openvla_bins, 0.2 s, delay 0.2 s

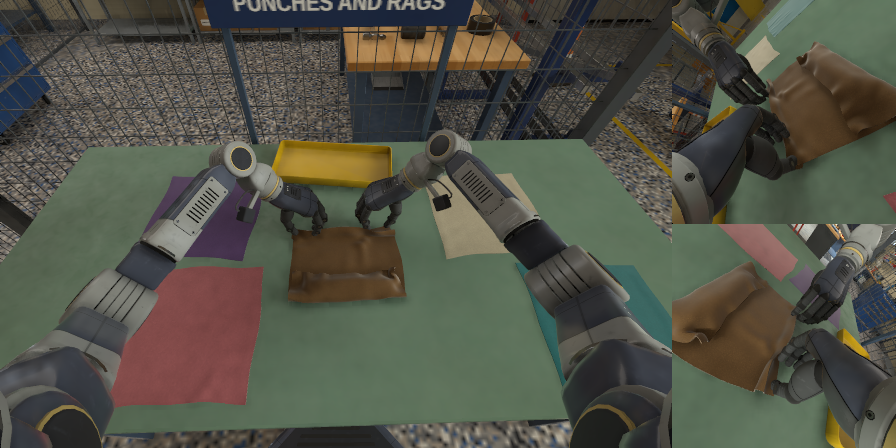R 101 0 728, -2 61 79, -100 3 -5, 31, tips 15 24 124, 21 70 125, 4 70 125, -13 71 122, -27 73 110. L -75 15 715, 2 61 79, -100 5 -2, 31, tips 15 -24 124, 21 -70 125, 4 -70 125, -12 -71 122, -27 -72 110. Base. Head 0 52. Camera 1453, 0 -61 -79

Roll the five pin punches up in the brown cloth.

128 130 131 128 128 128 83 128 128 128 128 128 128 128 128 128 128 128 128 128 128 128 128 131 130 128 128 128 83 128 128 128 128 128 128 128 128 128 128 128 128 128 128 128 128 128 128 128 128
